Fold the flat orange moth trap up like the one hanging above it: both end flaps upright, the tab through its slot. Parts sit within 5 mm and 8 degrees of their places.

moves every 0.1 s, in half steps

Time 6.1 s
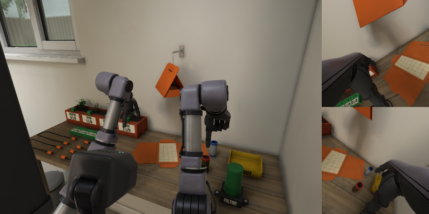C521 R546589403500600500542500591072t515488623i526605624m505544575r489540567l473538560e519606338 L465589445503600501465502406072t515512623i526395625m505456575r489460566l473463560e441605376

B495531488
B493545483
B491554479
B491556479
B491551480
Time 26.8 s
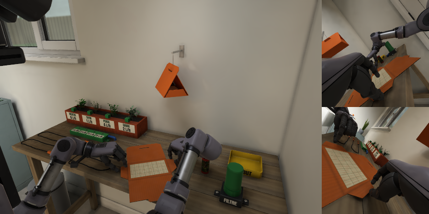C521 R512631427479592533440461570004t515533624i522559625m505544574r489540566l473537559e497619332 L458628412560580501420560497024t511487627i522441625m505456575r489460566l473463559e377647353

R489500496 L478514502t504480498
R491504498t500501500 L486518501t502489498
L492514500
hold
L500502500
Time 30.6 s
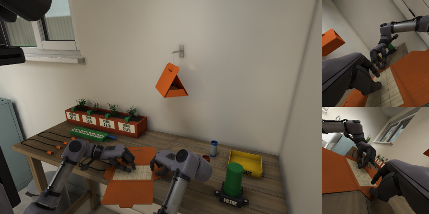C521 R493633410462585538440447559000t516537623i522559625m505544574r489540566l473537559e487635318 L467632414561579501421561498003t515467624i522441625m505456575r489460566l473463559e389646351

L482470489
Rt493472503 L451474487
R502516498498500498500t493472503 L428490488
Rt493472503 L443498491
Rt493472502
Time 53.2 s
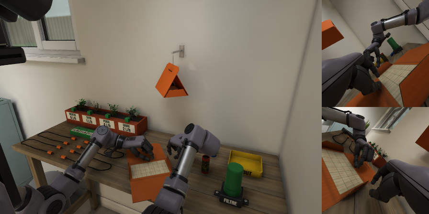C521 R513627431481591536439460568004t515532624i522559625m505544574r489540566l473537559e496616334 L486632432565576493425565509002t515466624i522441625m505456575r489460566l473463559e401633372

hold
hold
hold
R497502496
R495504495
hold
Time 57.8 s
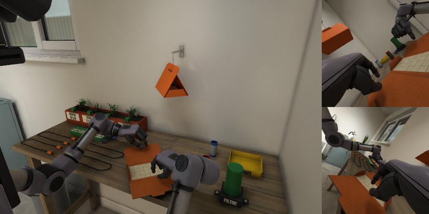C521 R494623395463586536442448563003t515534625i522559625m505544574r489540566l473537559e491639309 L477626451565576495426564518005t515468625i522441625m505456575r489460566l473463559e396622388

R458532555507468503500 L452504577510504498500
R459534551507470503500 L457512570508504498500
R465532542507472503500 L464522554508504498500
R474528534505478503500 L470526543508504498500
R485518519502486502500 L482522524
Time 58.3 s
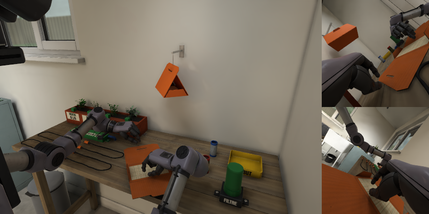C521 R485631407452583529430444544003t515534625i522559625m505544574r489540566l473537559e487633320 L467630467566575498428564526004t515467625i522441625m505456575r489460566l473463559e393606400

L494508509
hold
L500500498500500500500
L500500500
hold
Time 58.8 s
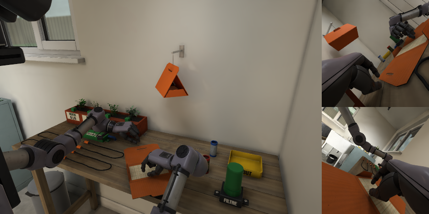C521 R485631407452583529430444543003t515534625i522559625m505544574r489540566l473537559e487632321 L467631467566575498428564526004t515467625i522441625m505456575r489460566l473463559e393604402

hold
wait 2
R500500502
R503498504
hold
hold
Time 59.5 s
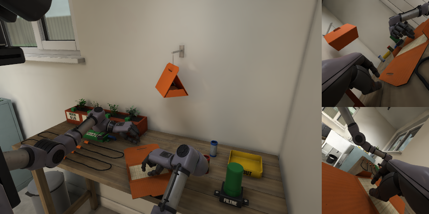C521 R485630407452583529430444543003t515534625i522559625m505544574r489540566l473537559e487632322 L467631467566575498428564526004t515467625i522441625m505456575r489460566l473463559e393604402

hold
R497518495 L499506494
R494532491 L498510488
R494528491 L498514488
Rt500495501 L498512492
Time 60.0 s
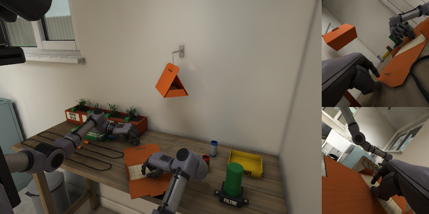C521 R485634406452583530429444543000t515541622i522559625m505544574r489540566l473537559e486633320 L467632465566575498428564526003t515467625i522441625m505456575r489460566l473463559e392607400

Rt500491502 L501508494
Rt500489503 L500506492
Rt500488503 L502504487t500501500
Rt500487503 L502502487t500502500
Rt500485504 L501500485t500503500
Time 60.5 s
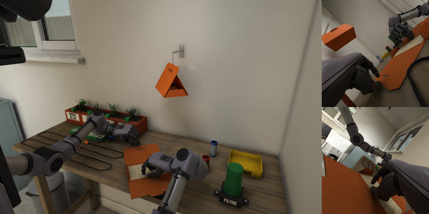C521 R485634407452583530429444543000t515540622i522559625m505544574r489540566l473537559e486634320 L468633463566575498428564526002t514465624i522441625m505456575r489460566l473463559e392610398

Rt500484504 L502496487
Rt500483504 L501490485t501502501
Rt499482504 L501484485
Rt499481504 L501472485500500500500t503498500
Rt499481504 L504462487t505495499
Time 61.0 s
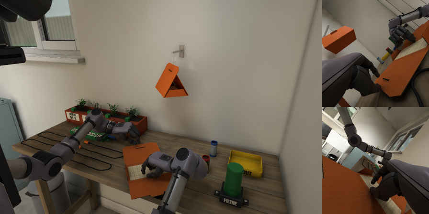C521 R485633407452583530429444543000t516538623i522559625m505544574r489540566l473537559e486633320 L468628461566575499428564526009t511472625i522441625m505456575r489460566l473463559e391614396

Rt498480503 L505454483502500500500t506494499
Rt498479503 L506454476t507493499
Rt497479503 L507454472500502500500t508492499
Rt497478503 L510454467500502500500t508491498
L511458463500500500500t509490498
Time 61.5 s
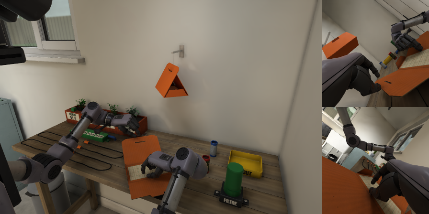C521 R485633407452583530430444543001t517536623i522559625m505544574r489540566l473537559e486633320 L469615457566576502427562529006t512470625i522441625m505456575r489460566l473463559e390616395

Rt496478503 L513464461500500500500t509490498
Rt496478503 L511480471t510491498
Rt495477503 L506498489
L498524511496502499500t509494499
R495512495 L492542530t508496499
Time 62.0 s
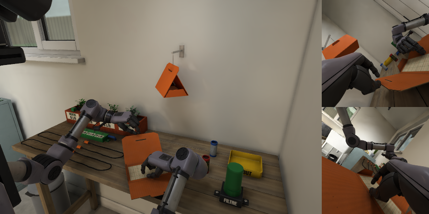C521 R484633407452583530430444543001t516535623i522559625m505544574r489540566l473537559e486633320 L469612456565576502427562529000t516463623i522441625m505456575r489460566l473463559e391616394

R475488499t495476503 L487544547494500499500t507498500
R463464499500502500500t495476503 L488538553
R488462482502512502500 L498524541495496497500t502500500
R529472460503524504500t501501500 L513514524495492497500t496504501
R555484438503528505500t503516499 L524510509495490497500t493505501
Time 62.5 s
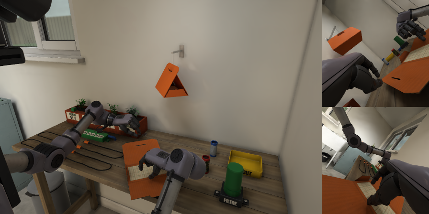C521 R484626402455582536436443550021t512515626i522559625m505544574r489540566l473537559e483636317 L470620466567575500428565523000t520463624i522441625m505456575r489460566l473463559e393607400

R558484433505526505500t504519498 L525510505497490496500
R557486436505526505500t503514498 L524508507497490496500
R555488438505526507500t501507499 L524508507495490497500
R559494437505528507500 L526508507495490497500
R556502442505526507500 L526510507495490497500
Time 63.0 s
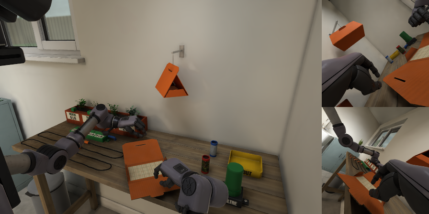C521 R500623385462578550452437561004t515532625i522559625m505544574r489540566l473537559e497644291 L476622468569573503428568515003t515466624i522441625m505456575r489460566l473463559e396608398

R548510456505526507500 L526512507495490497500
R541518469503524505500 L522512508495492497500
R532526486503520505500 L520512506495492497500
R522528498503516504500 L515508505498494498500
R511518502502510502500 L509506502
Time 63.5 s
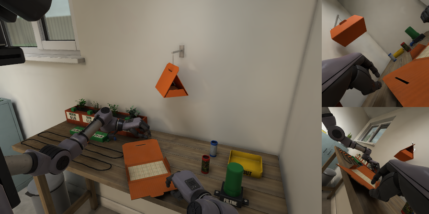C521 R508628380468574559467433567004t515533625i522559625m505544574r489540566l473537559e504644271 L482625469570571505429570507003t515466624i522441625m505456575r489460566l473463559e399607397

L502502502500498500500
hold
hold
R495504503t500499499i500502500 L496504493498506500500t499503500i500497500
R489508504t500495499i500506500 L493508487496510503500t500506500i501494500
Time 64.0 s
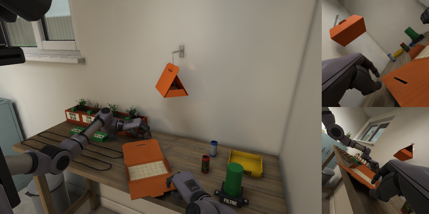C521 R508628380469574559468433567005t515532624i522560625m505544574r489540566l473537559e502644271 L481625468570571503429570508005t515468624i522439625m505456575r489460566l473463559e400607397

R491514506t500494500i500507501 L494512489496506503500t500507500i501493500
R495516505i500505500 L498516490
R498512509i500502500 L504516489
R496504511 L506510489
R496500513 L502504491
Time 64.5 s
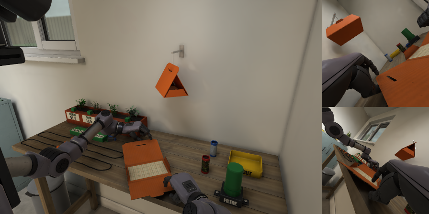C521 R506631383469574559468433567013t515527625i522566625m505544574r489540566l473537559e498646273 L481628465569572501428569508014t515473624i522433625m505456575r489460566l473463559e399609396

R498500511 L501502496
hold
hold
hold
R498502500t501505500i500497500 L502496498t500497500i500502500
Rt501506500i500496500 L502492498t500495500i500504500
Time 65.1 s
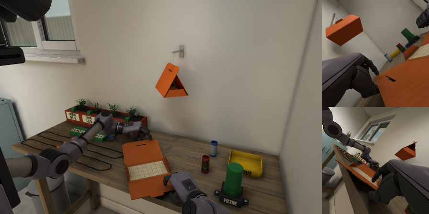C521 R506631384469574559467433567012t515527625i522566625m505544574r489540566l473537559e497646275 L482628465569572501428569508013t515473624i522434625m505456575r489460566l473463559e399610396

Rt500506500i499496500 L502494498
Rt500505500i500495500 Lt500496500i500504500
Rt500505500i500495500 Lt500496500i500504500
Rt500505500i500495500 Li500504500
Rt500505500i500495500 Lt500496500i500504500
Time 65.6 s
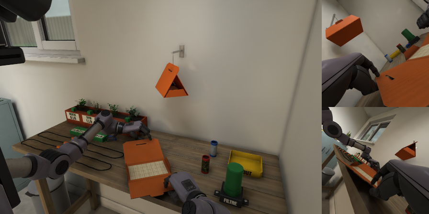C521 R506631384469574559467433567000t515536625i521558626m505544574r489540566l473537559e497646276 L482627464569572501428569508004t515467624i522440625m505456575r489460566l473463559e399611395

R500498500t500501500i500495500 L500498500t500501500i500504500
R498490502t500504499i500496499 L501486496500504502500t500498499i500502499m500500499
R497478507498500500500t501507497i500494497m500500497r500500497l500501498 L502474491499506504500t501496499i500503499m500500497r500500498l500499498
R497464515494498499500t501508497l500500497 L507458486497510507500r500500497l500500498
R494454524489498498500t501509498i500493498m500500497r500500497 L510450480498514509500t501496499i500503499m500500497l500500497
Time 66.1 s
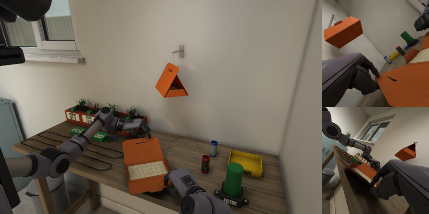C521 R506627385468575558467434568000t515539624i521555625m505544572r489540564l473538558e497646280 L482623462567574497427567511001t515465624i521442625m505456572r489460564l473462558e400609396

R492452532487500496500t500507498m500500497r500500497l500500498 L513444473498516511500m500500497r500500497l500500498
R489454539485500497500t500506499m500500497l500500498 L513448465498518513500m500500497
R488460541485500499500m500500497r500500497l500500498 L516454456498518513500r500499498l500499499
R489466545487500498500 L517460454496516511500t500499500
R487474547487500498500m500500497r500501498l500501498 L519466449496516511500m500500499l500499499
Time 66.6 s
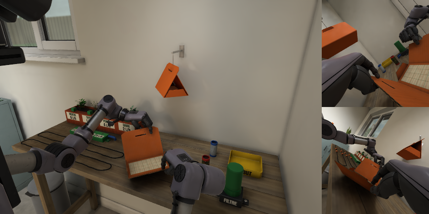C521 R503616395469582548466443575000t515540624i521554625m505544568r489540560l473537555e492641303 L485610452558580486423560521000t515463623i521444624m505456569r489459561l473462555e406604396

R485480550487500498500 L519472449498516511500
R483488550487500498500 L519480449500514510500
R485492548487500496500 L519486449498514511500
R488498541489500498500 L515494454498512509500
R489502535491500498500 L515494460499512506500
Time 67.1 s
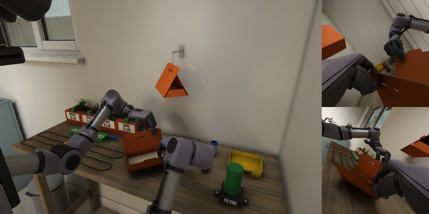C521 R500613407470587538465453581000t515540624i521553625m505544565r488541559l473538553e484633321 L489605439548585479421552531001t511466624i521443624m505456568r488459561l473461555e413604393

R491504528492500500500 L512500467499510506500
R492504522494500499500 L509500476499506504500t504495499i500502499r500500499
R496504513 L506500487498504502500i500503499m500500499
L501500496498502500500t503496499i500502500
hold
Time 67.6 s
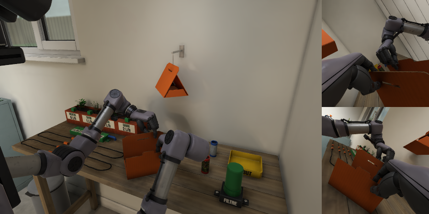C521 R498614411471589534465457583000t515540624i521555626m505544565r488541559l473538553e482630326 L491605434544587477421550535001t513466624i521443625m505456567r488459560l473461555e416604391

hold
Lt503495499i500504499l500500499
Lt503494499r500500499
R500502498t500504499i499496498r500501500l500501500 L499502504500498498500i500504498m500500499
R504504489506500501500t500501500i500498500r500501500 L490510522499494496500t503497499i500501499m500500501r500500501l500500501
R506506478511500502500t500499500i500501500r500499500l500499500 L480520545498488492500t502503500i500495500m500501505r500501504l500501503
R508508470513500502500r500499500l500499500 L475524558500484488500t501508500i501490501m500500506r500501506l500501505
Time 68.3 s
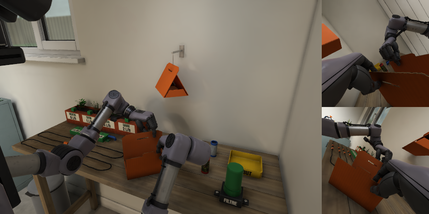C521 R499614409470588538465453581000t515540624i521556626m505544565r488542559l473539553e483632323 L489607439547585478421552532001t515465624i521443624m505456569r489459561l473462555e413604393

R509510465515500501500t500499500 L475522560502484487500t501509501m500500506r500501505
R513514463516500501500t500499500i500501500 L476524564502484487500t501507501
R513518461515500501500t500497500i500503500 L478526562502484489500l500500501
R511520463513500502500t500492500i501507500m500500503r500500502l500500502 L477530560502484489500t500501500
R510520467511500502500t500490500i501509500m500500505r500499505l500500504 L481526551502486491500
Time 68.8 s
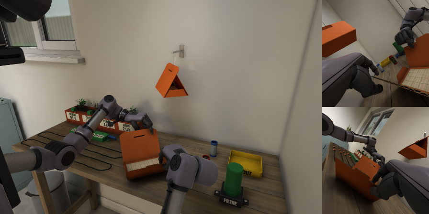C521 R502618400470582549466443575000t515536624i521559626m505544566r488541559l473538553e487640308 L484613455559580486423560521015t516475625i522434625m505456574r489460566l473462559e405603398

R507512476507500503500t500491500i501508500m500500506r500499506l500500505 L485516540501488494500t499499499
R505506485504500501500t500494500m500500505 L491502528501492496500
R504500491m500500504r500500503l500500502 L493496518t500499500
R503496495l500500501 L496494511
L499496504
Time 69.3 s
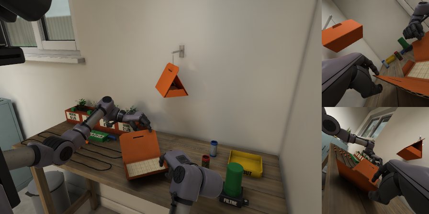C521 R503619396469580552466440573014t515527624i522567626m505544574r489540566l473538559e490643301 L481615463562578490424563517014t515474624i522434625m505456574r489460566l473462559e403599400

Rl500500501
hold
hold
R500500502t500502500i500499500 L496490493500504502500t500498500
R499500504t500505500i499495500 L491482487498506502500t500495500i500504500
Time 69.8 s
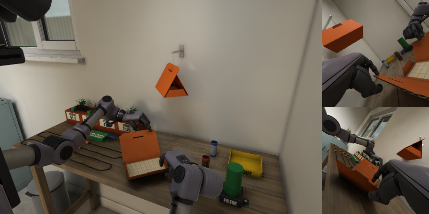C521 R503619396469580552466440573014t515526624i522567626m505544574r489540566l473538559e490643301 L481614462562578490424562517013t515473624i522434625m505456574r489460566l473462559e403599401

Rt500505500 L492488491498504502500t500495500
Rt500505500i500495500 Lt500495500
Rt500505500i499495500 Lt500495500i500504500
Rt500504500i500495500 L502498500t500496500i500504500
Rt500505500i500495500 Lt500496500i500504500
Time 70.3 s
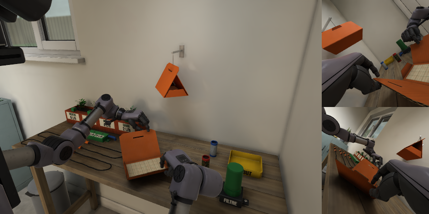C521 R503619396469580552466440573002t515534625i521559626m505544574r489540566l473538559e490642302 L480612461560579488423561519002t515466625i522440625m505456574r489460566l473462559e403599401

R500498502t500505500i499494500 Lt500495500i500504500
R499494506498500500500t500505500i500495500 L503494493500502502500t500495500i500504500
R495488515496500499500t500505500i499494500 L506488487501504504500t500495500i500504500
R491480526492500500500t500502499i500497499 L512480477499508506500t500495500i500505500
R489478535490500500500t501506497i500494497m500500499r500500499l500500499 L514478469499512506500t500498500i500502500
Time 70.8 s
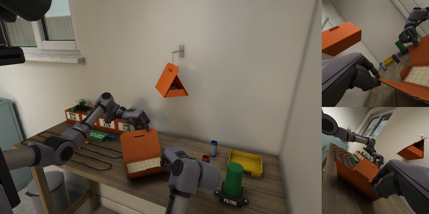C521 R502617399469581549466442574000t515538625i521553626m505544574r489540566l473538559e488640307 L481610458558580487422559521000t515460625i521445626m505456574r489460566l473462559e404599400

R486480542489500498500t501507497i500493497m500500497r500500497l500500497 L517478462500512508500t501494498i500505498m500500499r500500499l500500499
R486484542489500498500t501508498 L517484460498512509500t501493497i499506497m500500497r500500497l500500497
R484488542487500498500m500500497r500500497 L518486456498512509500t501491497i499507497
R486494542487500498500t500506498m500500497r500500497l500500498 L517490460500512508500t502493498m500500497r500500497
R485498540489500498500i499492497m500500497l500500498 L515494462500512508500m500500497r500500497l500500498
